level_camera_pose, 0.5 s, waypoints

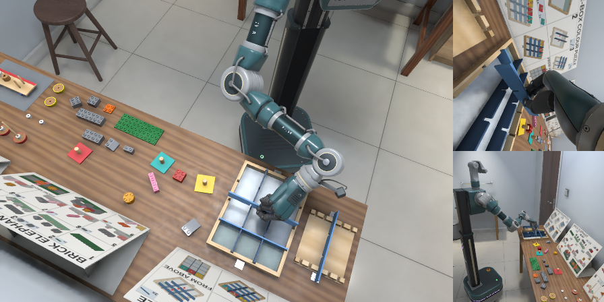R 131 825 254, -58 79 17, -39 -8 -92, 0, tips 15 41 124, 24 54 126, 6 55 125, -10 43 56, -22 42 51. Base. Camera 901, 3 89 46, 100 -3 0
R533706314442579517461492408000t500500500i500500500m500500500r500500500l500500500 B500500500

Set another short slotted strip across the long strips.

R533707314442579517461492408000t503516494i498492497m499493497l501499500
